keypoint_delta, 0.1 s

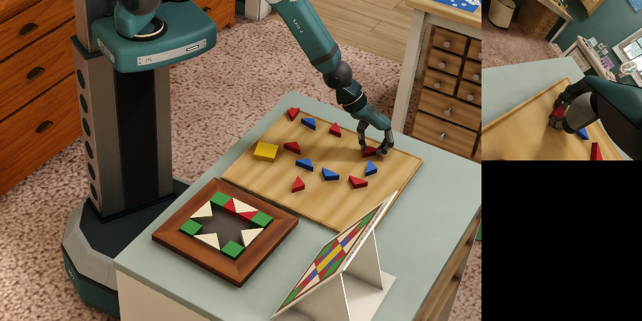R 398 1325 1627, 0 100 -8, 96 -2 -29, 25, tips 15 27 124, 24 67 125, 6 67 125. Base. Camera 1352, 2 65 76, 100 -4 0

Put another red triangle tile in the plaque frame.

R500500500516500495485500505t500503500i500498500m500497500 B500500500
